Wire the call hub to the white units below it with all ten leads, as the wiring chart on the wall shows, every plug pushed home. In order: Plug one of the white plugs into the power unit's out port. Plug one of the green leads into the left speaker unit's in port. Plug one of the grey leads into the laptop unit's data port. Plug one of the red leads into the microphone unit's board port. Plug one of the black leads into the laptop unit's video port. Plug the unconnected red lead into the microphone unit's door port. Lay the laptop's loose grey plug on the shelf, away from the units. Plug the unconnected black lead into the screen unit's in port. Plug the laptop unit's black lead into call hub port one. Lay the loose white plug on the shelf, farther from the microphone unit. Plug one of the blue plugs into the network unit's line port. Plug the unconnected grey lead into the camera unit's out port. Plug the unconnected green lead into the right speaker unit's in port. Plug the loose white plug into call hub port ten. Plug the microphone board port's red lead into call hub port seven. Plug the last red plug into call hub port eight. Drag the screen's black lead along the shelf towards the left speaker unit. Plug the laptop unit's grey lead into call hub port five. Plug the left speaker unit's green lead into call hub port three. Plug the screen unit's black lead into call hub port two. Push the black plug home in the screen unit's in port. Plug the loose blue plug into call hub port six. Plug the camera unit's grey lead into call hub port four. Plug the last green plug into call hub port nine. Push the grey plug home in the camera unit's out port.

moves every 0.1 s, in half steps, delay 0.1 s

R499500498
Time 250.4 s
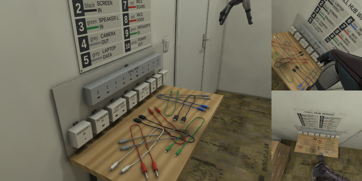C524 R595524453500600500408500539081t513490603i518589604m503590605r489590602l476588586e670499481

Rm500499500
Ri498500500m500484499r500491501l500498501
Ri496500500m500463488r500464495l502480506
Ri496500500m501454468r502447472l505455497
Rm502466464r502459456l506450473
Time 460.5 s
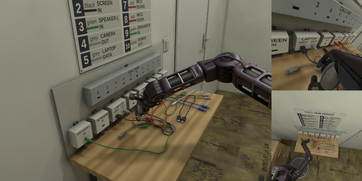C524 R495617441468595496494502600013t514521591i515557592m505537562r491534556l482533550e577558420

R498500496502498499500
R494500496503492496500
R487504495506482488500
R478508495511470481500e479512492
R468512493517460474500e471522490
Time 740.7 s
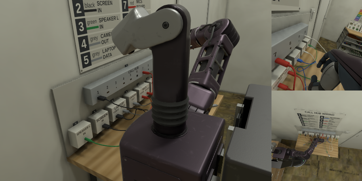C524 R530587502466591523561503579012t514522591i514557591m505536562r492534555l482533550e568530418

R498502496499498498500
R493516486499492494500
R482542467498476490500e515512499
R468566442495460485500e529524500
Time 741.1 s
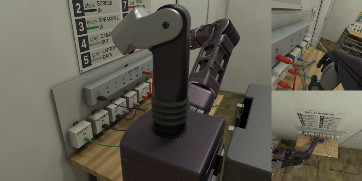C524 R530588501468592522560502580012t514522591i514557591m505536562r492534555l482533550e568530418

R453582416491444482500e537534498
R440588393494430483500e539540497
R428582377496424486500e539542497
R426568373498426492500e533540500
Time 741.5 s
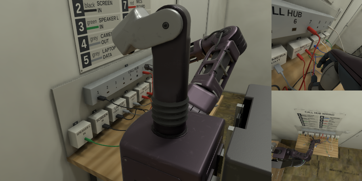C524 R521603485473596508528500596012t514522591i514557591m505536562r492534555l482533550e574536417

R435550387498438496500e523534502
R452530417499456498500e514524502
R472516451500474500500
R489506481
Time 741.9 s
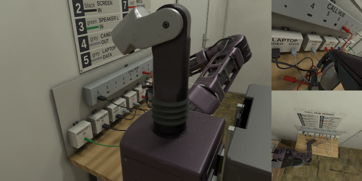C524 R508615462477597496482500598013t514522591i514557591m505536562r492534555l482533550e580543417

hold
hold
hold
hold
hold
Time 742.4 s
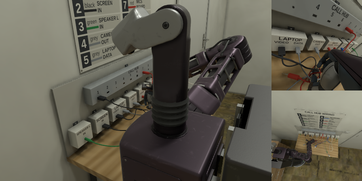C524 R508615461476597495480500598013t514522591i514557591m505536562r492534555l482533550e580544417

R500500500
hold
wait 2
R493504481499502498500t500498500i500502500
R486510462
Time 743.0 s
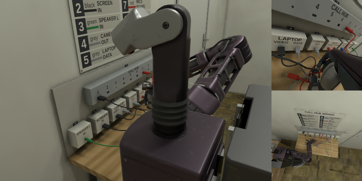C524 R508615461476597495480500598013t514522591i514557591m505536562r492534555l482533550e580544417

R483514450500504496500
R482518449500504496500
R484528457501504497500
R485538467501502497500
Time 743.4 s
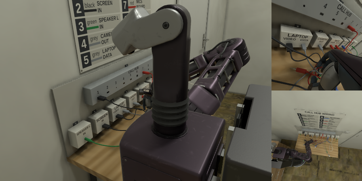C524 R506617454478598496482500598015t514520591i514559591m505536562r492534555l482533550e579546419

R486548480
R487552491
R487548506
R486538522
